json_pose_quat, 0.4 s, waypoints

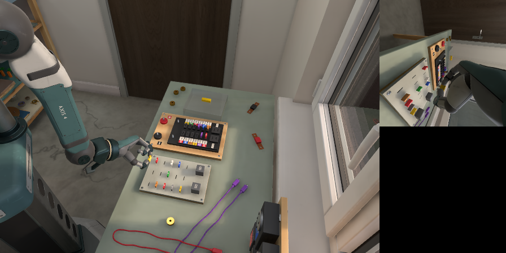R 3 505 802, 45 62 -64, -82 58 -1, 6, tips 18 31 107, 18 60 108, 7 44 67. Base. Camera 545 420 1533, -63 26 -73, 38 92 -1
{"arm": {"position": [0.003, 0.505, 0.802], "rotation": [0.378, -0.419, 0.803, 0.190], "gripper": 0.006, "thumb": [0.018, 0.031, 0.107], "index": [0.018, 0.060, 0.108], "middle": [0.007, 0.044, 0.067]}, "base": [0.000, 0.000, 0.000]}

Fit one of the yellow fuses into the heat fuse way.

{"arm": {"position": [-0.004, 0.510, 0.749], "rotation": [0.377, -0.423, 0.801, 0.192], "gripper": 0.003, "thumb": [0.018, 0.032, 0.106], "index": [0.018, 0.057, 0.106]}}
